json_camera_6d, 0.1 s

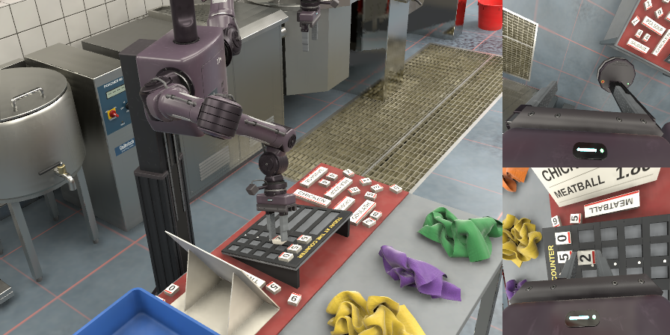R 76 194 1646, 7 100 7, -72 0 69, 33. L 213 -454 2102, 6 85 53, -35 51 -79, 110. Base. Camera 1145, -6 -85 -53
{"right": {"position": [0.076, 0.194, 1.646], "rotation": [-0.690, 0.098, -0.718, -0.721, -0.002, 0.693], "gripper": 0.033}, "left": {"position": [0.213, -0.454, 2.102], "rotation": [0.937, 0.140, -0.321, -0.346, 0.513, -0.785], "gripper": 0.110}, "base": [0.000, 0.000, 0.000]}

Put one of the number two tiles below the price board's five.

{"right": {"position": [0.077, 0.195, 1.646], "rotation": [-0.689, 0.100, -0.718, -0.722, -0.002, 0.692], "gripper": 0.024}, "left": {"position": [0.213, -0.454, 2.103], "rotation": [0.937, 0.139, -0.322, -0.346, 0.513, -0.785], "gripper": 0.110}, "base": [0.000, 0.000, 0.000]}
